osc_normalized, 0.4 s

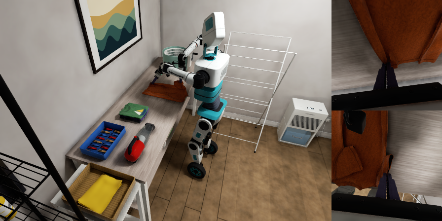R 378 -135 82, 0 0 -100, 19 -98 0, 4. L 652 -28 39, 52 10 -85, -19 98 0, 4. Base. Camera -396 1466 1111, 40 -67 -62, -86 -51 0

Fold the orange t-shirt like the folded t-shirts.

[-0.035, 0.188, 0.103, 0.002, 0.016, 0.001, 0.96, -0.010, 0.051, 0.036, 0.000, 0.000, 0.000, 0.96, 0.000, 0.000, 0.000]
